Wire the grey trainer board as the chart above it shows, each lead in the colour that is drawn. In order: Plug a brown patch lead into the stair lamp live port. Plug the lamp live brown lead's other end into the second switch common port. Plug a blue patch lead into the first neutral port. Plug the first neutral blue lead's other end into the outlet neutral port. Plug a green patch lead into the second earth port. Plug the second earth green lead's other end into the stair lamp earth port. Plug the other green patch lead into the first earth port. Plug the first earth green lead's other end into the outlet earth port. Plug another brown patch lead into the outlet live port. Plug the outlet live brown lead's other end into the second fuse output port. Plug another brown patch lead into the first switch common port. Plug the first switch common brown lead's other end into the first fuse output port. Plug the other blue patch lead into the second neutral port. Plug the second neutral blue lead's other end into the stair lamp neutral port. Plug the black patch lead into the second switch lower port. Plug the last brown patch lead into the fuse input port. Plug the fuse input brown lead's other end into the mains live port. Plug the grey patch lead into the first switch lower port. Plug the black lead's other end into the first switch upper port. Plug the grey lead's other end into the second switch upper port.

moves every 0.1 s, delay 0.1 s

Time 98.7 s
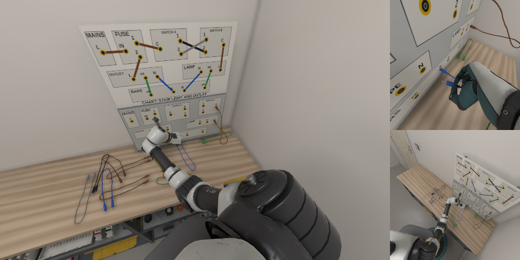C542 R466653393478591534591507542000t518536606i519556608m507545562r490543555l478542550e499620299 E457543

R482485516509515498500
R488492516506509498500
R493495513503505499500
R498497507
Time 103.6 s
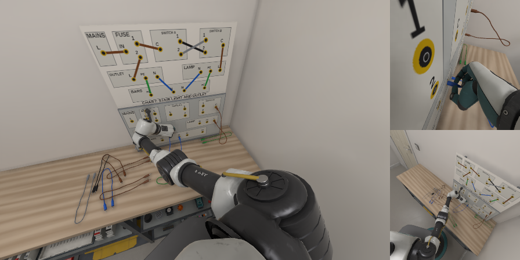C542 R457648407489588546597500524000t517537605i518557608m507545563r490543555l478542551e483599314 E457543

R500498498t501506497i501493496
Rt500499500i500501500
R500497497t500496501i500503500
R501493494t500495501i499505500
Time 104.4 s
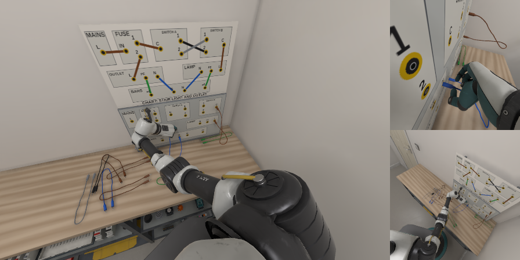C542 R460644402489589544597499526012t517528606i517566607m507544568r490542559l478540554e486605309 E457543

R547507496489480492500i500499500m500500505l500500503
R554520507488476490500m499499504r500500502l500500502
R554527513489475490500r500500502
R554532515490475491500r500500502
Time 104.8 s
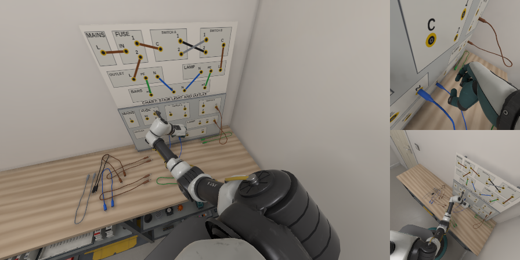C542 R477648401488595528586496550011t517529606i517566608m506543573r490540563l478540558e500617306 E457543

R553534516491475492500m500500501r500500502l501500501
R553534515491476493500r500500502
R553534515492475493500
R553532516492474492500l500499501
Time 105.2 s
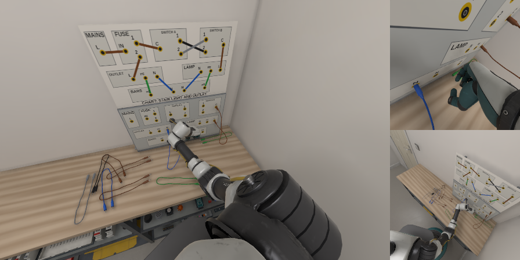C542 R497662407492599513565496576011t517529606i517566608m506543574r490540565l479540559e519621309 E457543

R551528517493473493500
R546523518495475494500
R540521517496478495500
R527521512498484497500
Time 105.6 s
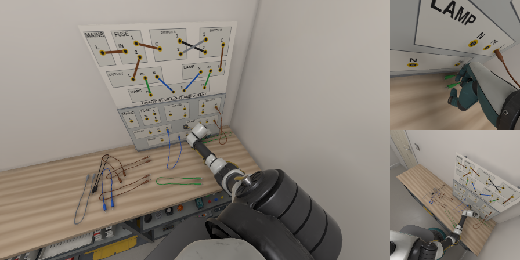C542 R516673413498600502536499593011t517529606i517566608m506543574r490540566l478539560e535620312 E457543

R515521507499490498500
R505514502
R500506500500498500500
hold
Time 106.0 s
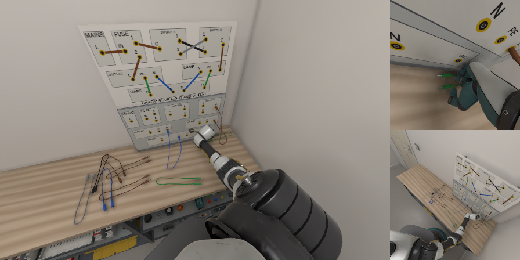C542 R522680416500600500524500597011t517529606i517566608m506543574r490540566l478539560e538617315 E457543

R500498498500500500500
hold
hold
R500505500
R499511501
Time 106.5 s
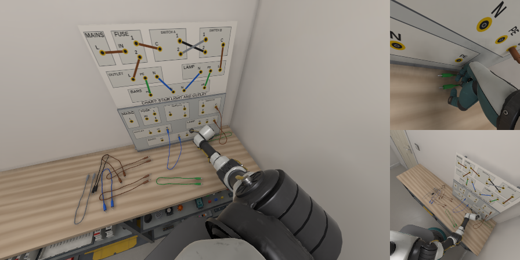C542 R522680416500600500524500597011t517529606i517566608m506543574r490540566l478539560e538617315 E457543

R498514500
R499510500t501505500i501495500
R500507499
R500503499
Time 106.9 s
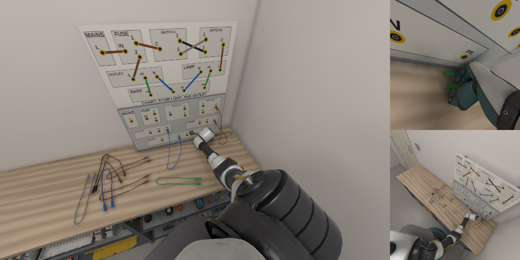C542 R522686417500600500524500597008t517531606i518563608m506543574r490540566l478539560e534617316 E457543

Rt500502500i500495500
Rt500496500i500495500
Rt500498499i500498499
Rt501503498i501497498m500500498r500500498l501501498
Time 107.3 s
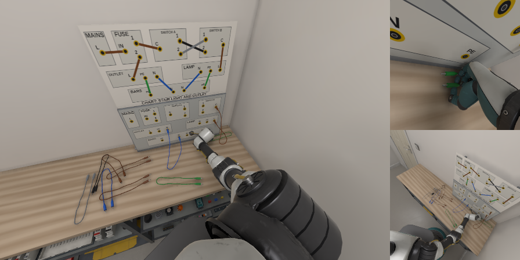C542 R522686417500600500524500597005t518531606i518559608m506543574r490540566l478539560e533617317 E457543

Rt500508497i501494496m500500497r500500497
Rt500509497i501492497m500500497l501500497
Rt500508497i501492497m500500497r500500497l501500497
Rm500500497r500500497
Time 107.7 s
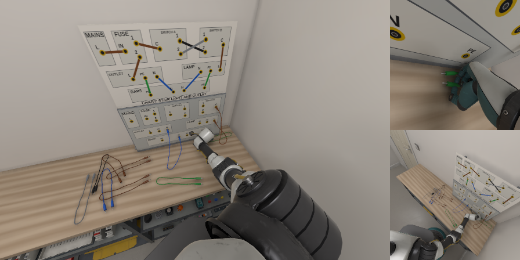C542 R522686417500600500524500597001t518534605i519557606m506543571r490540563l479539557e533617316 E457543

Rt501508497i502492496m500500497l500500498
Rm500500497r500500497l500500498
Ri502491496m500500497l500500498
R501497494m500500497r500500497l500501498
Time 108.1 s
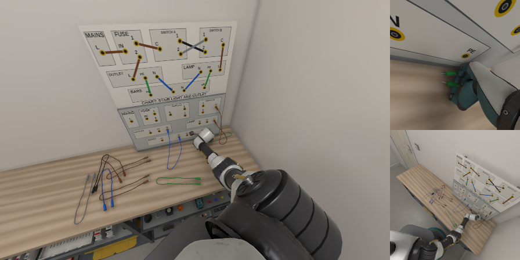C542 R522686417500600500524500597000t518535605i520557607m506543568r491540560l479539554e533617316 E457543

R504495484
R507494473m500501497r499501498l500501498
R509494464t500506497i500493496
R511495459t500505498
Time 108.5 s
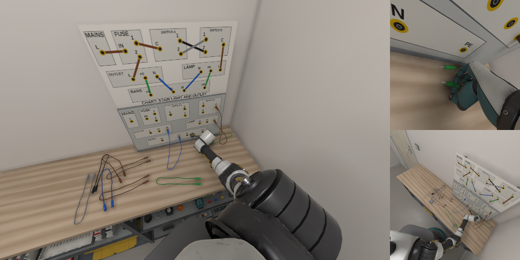C542 R523685410500600500524500597000t518535606i520556608m506544564r490541557l479540552e540620311 E457543

R512497454t500507497m500501499r500501499l500501499
R513498451i501492496
R513499448t500508496i501492495r500502499
R513499447t501509496i502491495
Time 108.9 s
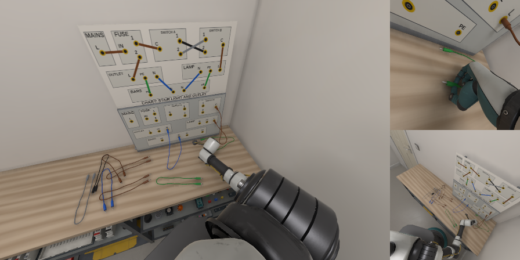C542 R528685394500600501524499597001t518535606i519556608m506545563r490542556l478541551e555623299 E457543

R513499446t500509496
R513499448
R513499450
R512499452
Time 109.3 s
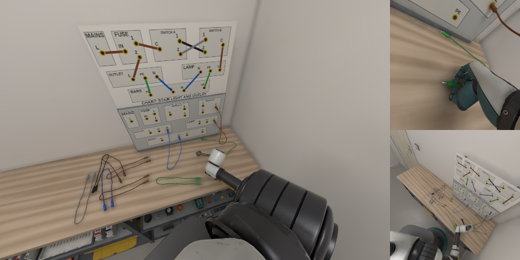C542 R533685374500600501524499597001t518535606i520556608m506545563r490543556l478542551e571621285 E457543

R511499456
R509500462
R508501468
R505501477t500504498i500495497
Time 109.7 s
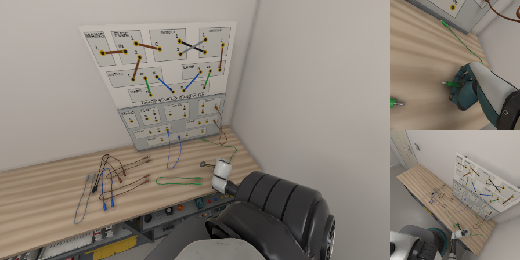C542 R537685358500600501524499597001t518535606i520556608m506545563r490543556l478542551e581617274 E457543

R502501488t501500500i500499500
Rt500498500i500502500
R499500500t500496501i500504500
Rt499492501i499508499m500499503r500499502l500499501
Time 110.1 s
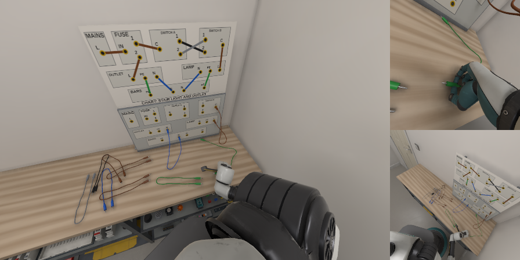C542 R539686354500600500524500597003t518534606i520558608m506545563r490543556l478542551e583615270 E457543

Rt499492501i499509499m500499507r500497503l501497503
Rt499497500i498505500m500498507r500498506l501498505
Rt500501499m500499507r500499504
Rm500500505r500500503l500500502
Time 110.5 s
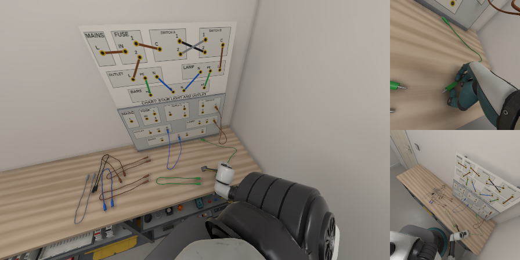C542 R539686353500600500524500597014t517526607i518566607m506543569r490540560l479539555e583615270 E457543

R498498500r500500502l500500502
R498495500r500500502
R498491500m500500501r500500502
R499490500r500500502l500500502
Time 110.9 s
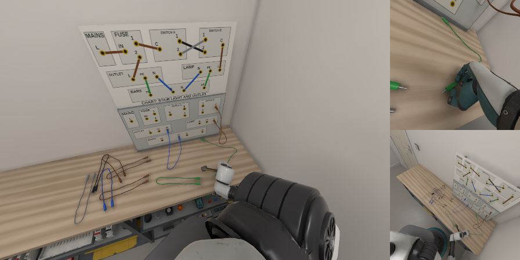C542 R539685353500600500524500597012t518528606i518566608m506543573r490540563l478539557e584615270 E457543

Rr500500502
Rr500500502
Rl501500501
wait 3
R498499501
hold
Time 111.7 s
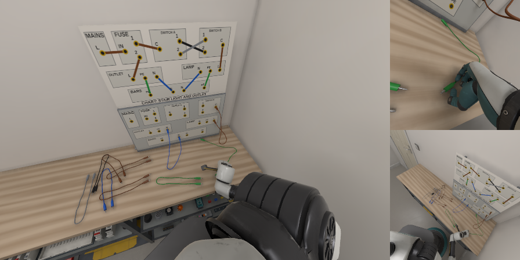C542 R539683353500600500524500597011t517528606i518566608m506543574r490540566l479539559e585614271 E457543

R498499501
hold
hold
R498487501501500500500
R496477505502502501500
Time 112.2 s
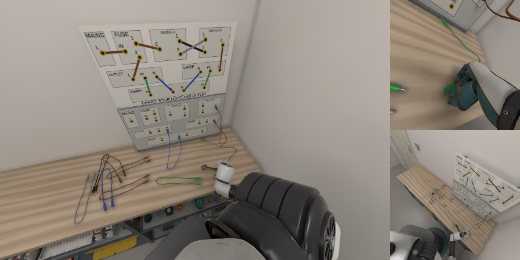C542 R539683354500600500524500597011t517528606i518566608m506543574r490540566l479539559e585614271 E457543

R490477522504506504500
R484486541507511507500
R479495556509513510500
R477501561509514511500
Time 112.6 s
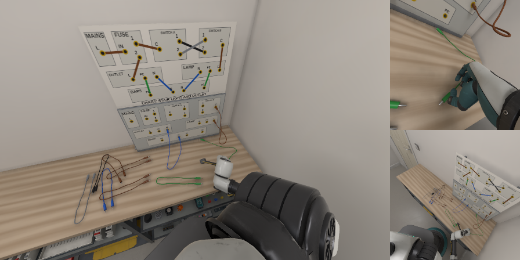C542 R535676361495600505531496595011t517528606i518566608m506543574r490540566l479539559e584614277 E457543

R476503561509514511500
R476501562509515511500
R477499562508515510500
R478498563507514510500
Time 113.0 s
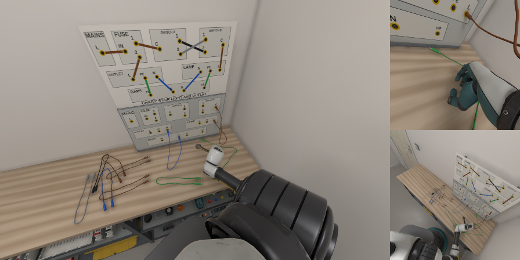C542 R527677385483597518548492587011t517528606i518566608m506543574r490540566l479539559e568623287 E457543

R480497563507513511500
R482496562507512513500
R488497556507511515500
R493499548506509515500
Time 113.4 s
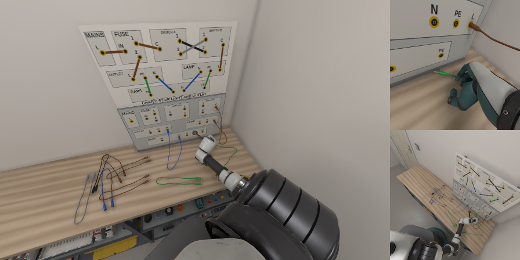C542 R519677409474592530564493577011t517528606i518566608m506543574r490540566l479539559e548624301 E457543

R498508530504505511500
R500513516503502507500
R501513504
hold
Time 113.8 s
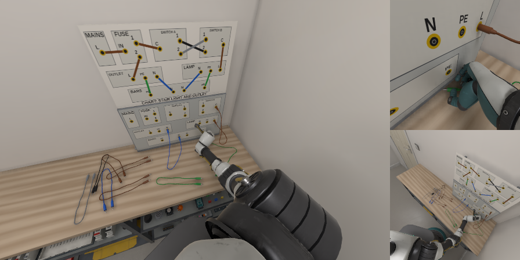C542 R517679423463585537570500571011t518528606i518566608m506543574r490540566l479539559e538620311 E457543

hold
hold
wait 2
R500498498
R500497497
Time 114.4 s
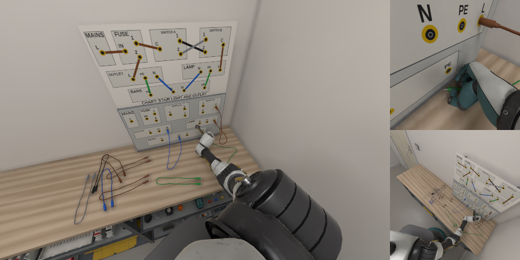C542 R517681423462584538570500571011t518528606i518566608m506543574r490540566l479539559e537620311 E457543

hold
hold
hold
R501504498
R501510498
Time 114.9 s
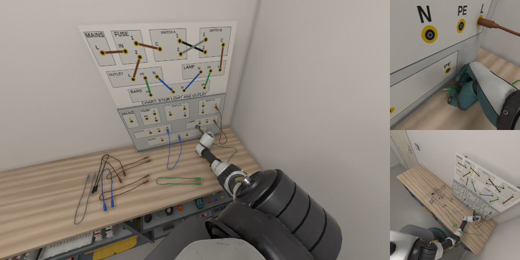C542 R517680423462584538570500571011t518528606i518566608m506543574r490540566l479539559e538620311 E457543

R501513498
R500510499
R500506499
R500503499t500505500i500495500
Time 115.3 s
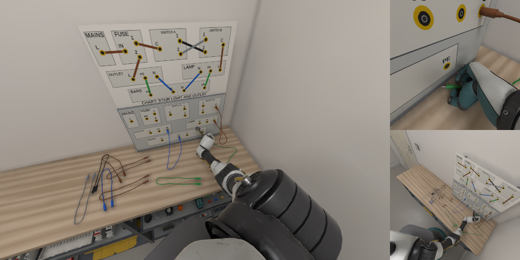C542 R518685423462584538570500571011t518528606i518566608m506543574r490540566l479539559e536620312 E457543

R499502499
R499503498i500495500
Ri501495500
Ri501495500
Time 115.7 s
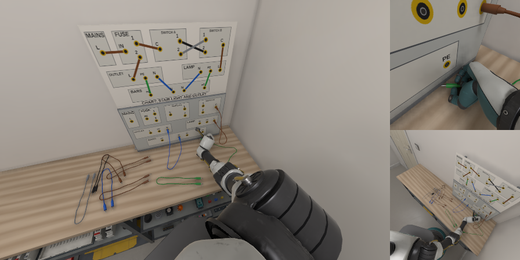C542 R518686423463585538570499571005t518533606i518562608m506543574r490540566l479539559e534619313 E457543

Rt500501500i501495500
Ri500495500
Rt501506497i501493496m500500499r500500499l500500499
Rt501514493i502487491m500500497r500500497l500500498
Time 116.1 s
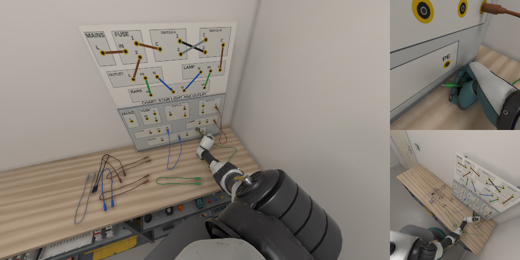C542 R518686423463585538570499571002t518533606i519557609m506543574r490540566l479539559e534619313 E457543

R499499498t502520488i504482487l500500497
R499494499i503483489m500500497r500500497
R499487499t503519489m500500497r500500497l501501497
R499481499m500500497r500500497
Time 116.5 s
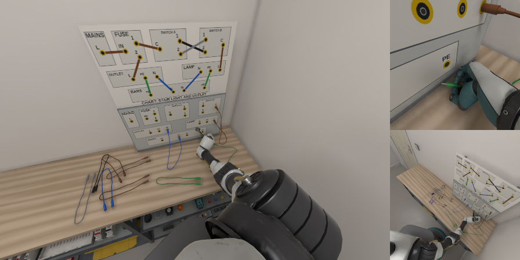C542 R518686423463585538570500571000t516534606i520555607m506543571r490540563l479539557e535620312 E457543

R499483499m500500497r500500497l501501498
Rm500500497r500500497l500500498
hold
Ri504483489m500500497r500501497l500500498
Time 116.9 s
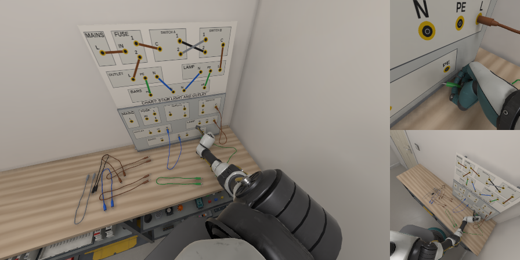C542 R518681423462584538570500571000t517535606i519555607m506543567r490540559l479540554e538620311 E457543

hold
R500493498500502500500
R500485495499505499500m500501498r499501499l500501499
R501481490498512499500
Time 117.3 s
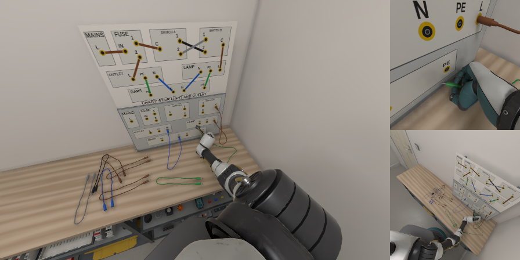C542 R518681422462584538571500571000t517535606i519555608m506543564r491541557l479540552e538620311 E457543

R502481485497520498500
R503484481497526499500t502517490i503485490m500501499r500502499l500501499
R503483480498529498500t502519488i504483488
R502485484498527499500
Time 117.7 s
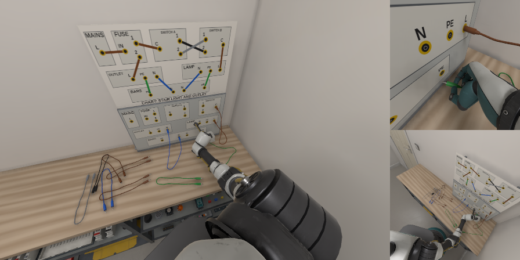C542 R519675418473586543585500553000t518535606i519555608m506545563r490542556l478541551e538622308 E457543

R499487493499522499500t502518489
R497492504499515499500
R496495512499508499500t502517491i504484489
R496497512t501512494i503488492
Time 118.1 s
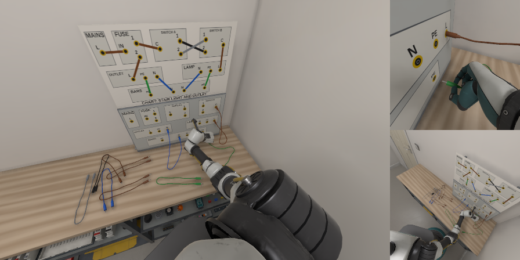C542 R520671415487587547596500526000t518535606i519555608m506545562r490543556l478542551e530621311 E457543

R498498506500501500500t500508496i502492495r500500499
R499498500
hold
Ri501491494
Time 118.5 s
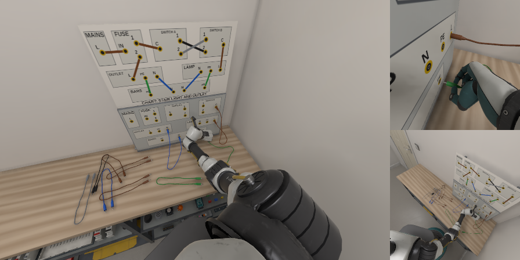C542 R519670419489587547597500523000t517535606i520555608m506545562r490543555l478542550e526618314 E457543

hold
hold
hold
R499498499500501500500
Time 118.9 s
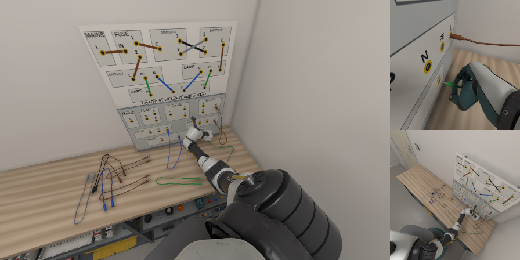C542 R519670419489587547597500523000t517535606i519555608m506545562r490543555l478542550e526618314 E457543

R499498500501502500500
R498498501501503500500
R498498501
R498498502
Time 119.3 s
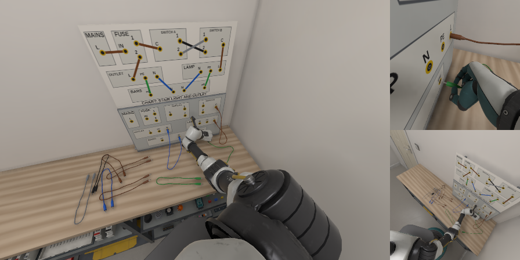C542 R519670419490587548598500521000t517535606i519555608m506545562r490543555l478542550e525618315 E457543

R499498503
R499497504
R499495503
R499494503
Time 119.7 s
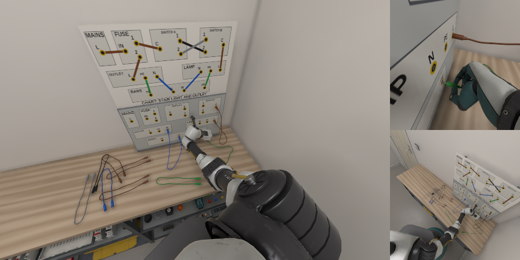C542 R518670421490587548598500521000t517535606i519555608m506545562r490543555l478542550e523616316 E457543

R499495503t501509496i502490494r500500501
R498497503t502511495i503488492
R498497502t502513494i503487491
R500498499t503516492i504484489
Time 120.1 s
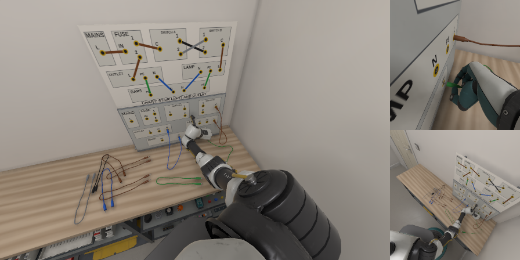C542 R518670422490587548598500520000t516535606i519555608m506545562r490543556l478542550e522615318 E457543

Rt503517491i504484488
hold
hold
R499497499
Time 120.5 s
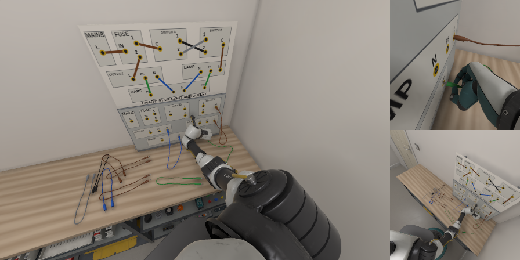C542 R518670422490587548598500521000t516535606i519555608m506545562r490543556l478542550e522616317 E457543

hold
Rt503517490i504483487
Rt503518490i504482486
hold
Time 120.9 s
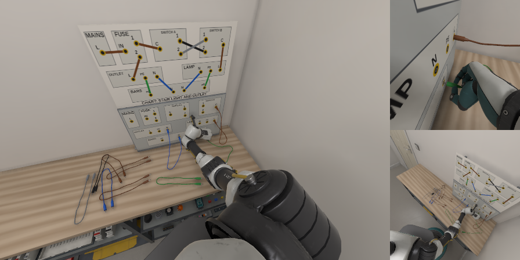C542 R518670421490587548598500521000t516535606i519555608m506545562r490543556l478542550e522616317 E457543

hold
hold
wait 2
Rt504521487i505479483
R498496501501500501500t504523485i505478481
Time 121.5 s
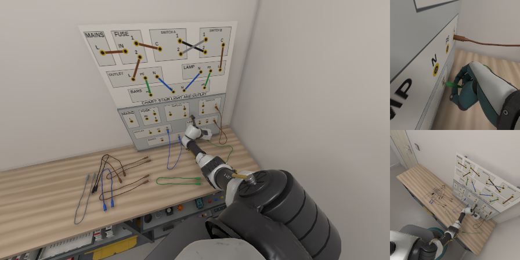C542 R518670421490587548598500521000t516535606i519555608m506545562r490543556l478542550e522616317 E457543

R497496503
R497496505
R496496505
R496496505
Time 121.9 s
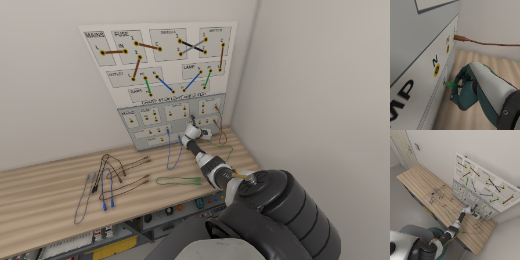C542 R518670422489587548598500520000t516536606i519555608m506545562r490543556l478542550e521615318 E457543

R496496504
R495496505
R495496506
R495495507
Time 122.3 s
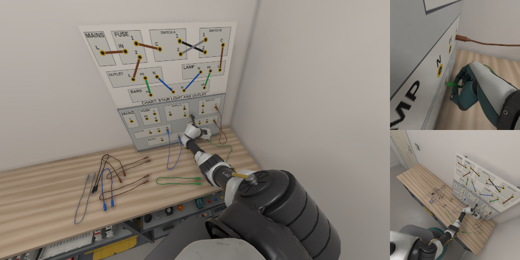C542 R517670423490587548598500520000t516536606i519556608m506545562r490543556l478542550e520614319 E457543

R495495508
R494496509
R494496509
R495496506
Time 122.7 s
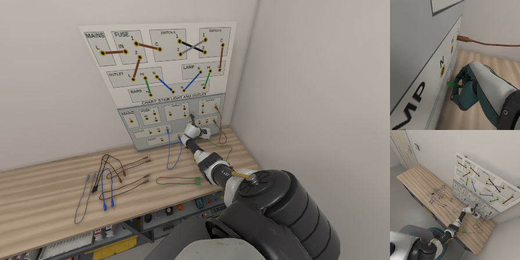C542 R517670425490587548598500520000t515536605i519556608m506545562r490543556l478542550e518612321 E457543

Rt506522485i505478482
hold
hold
R497496502t504515491i503484489
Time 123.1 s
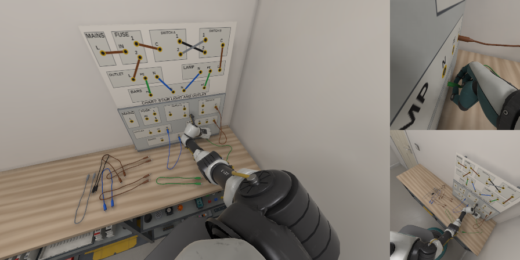C542 R517670425490587548598500520000t515536605i519556608m506545562r490543556l478542550e518612322 E457543

R499497499t501504498i501495498
R499497499t500498500i500501500
R499496499500500500500t499496502i499503500
R500494497t500493500i499508499m500500501r500500501l500500501
